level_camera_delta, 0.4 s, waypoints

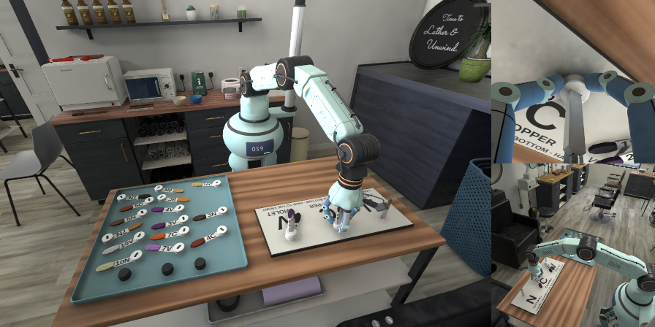R 266 537 499, 0 100 0, -94 0 -34, 24, tips 0 -19 146, 18 10 146, -17 11 146. Base. Camera 567, -2 53 85, 100 3 0

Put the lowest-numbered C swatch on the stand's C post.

R500504500500500500485t500521489i471484480m527484482 B500500500
